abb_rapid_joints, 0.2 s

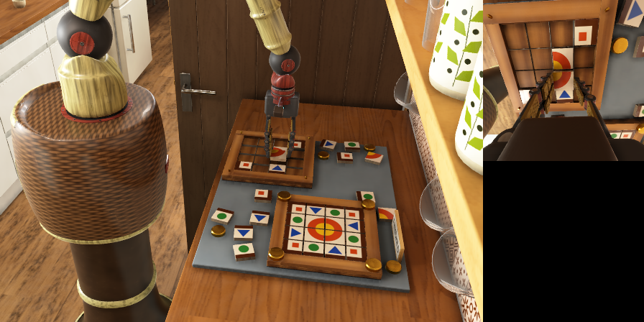R joints -7 20 43 94 0 23 -72, 525 61 70, -1 0 -100, 98 -18 -1, 45. Torso joints 417. Base. Camera 385 -1160 843, 2 83 -55, 100 -2 0
MoveAbsJ [-7.0,20.1,42.5,94.3,-0.3,23.3,-72.4], vmax, fine, tool0;
g_MoveTo 44.7;
Set_torso [416.6];
Set_base [0.0,0.0,0.0];

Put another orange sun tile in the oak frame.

MoveAbsJ [-7.0,20.3,42.9,94.3,-0.6,22.3,-72.6], vmax, fine, tool0;
g_MoveTo 35.0;
Set_base [-0.1,-0.2,0.0];
